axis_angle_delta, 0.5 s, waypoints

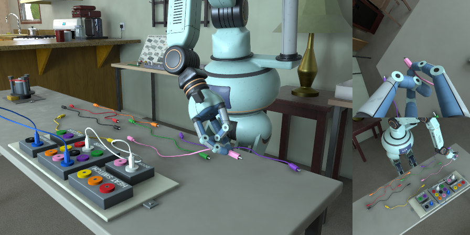R 424 337 796, 9 68 -73, 15 -73 -67, 15, tips 0 28 102, 8 4 145, -9 4 145. Base. Camera 977 729 1068, -67 -68 -28, -71 70 -1

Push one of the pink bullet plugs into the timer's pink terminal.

position: 1.5 -6.7 6.6; rotation: -0.71 -0.68 0.18 21.2; gripper: 0.0; thumb: 0.0 0.0 0.0; index: -1.3 -0.2 -0.7; middle: 1.3 -0.2 -0.7
base: 0.0 0.0 0.0
